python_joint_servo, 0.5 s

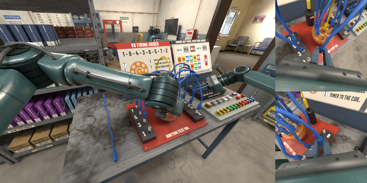R joints 89 59 -91 55 139 -72 -78, 593 -381 1024, 34 70 -64, 90 -43 1, 14. L joints 109 3 -94 110 66 -75 87, 403 -128 1064, 57 -30 -77, -46 -89 0, 14. Torso joints 394. Base. Camera 118 -5 1341, 83 -4 -55, -5 -100 0
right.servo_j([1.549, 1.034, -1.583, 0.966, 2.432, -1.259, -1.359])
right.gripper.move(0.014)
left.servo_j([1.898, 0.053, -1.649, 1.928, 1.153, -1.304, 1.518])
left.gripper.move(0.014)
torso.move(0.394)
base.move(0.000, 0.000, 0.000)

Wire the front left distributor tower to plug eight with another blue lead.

right.servo_j([1.390, 0.794, -1.372, 0.719, 2.459, -1.282, -1.469])
right.gripper.move(0.000)
left.servo_j([1.839, -0.093, -1.731, 1.666, 1.015, -1.265, 1.566])
left.gripper.move(0.000)
torso.move(0.395)
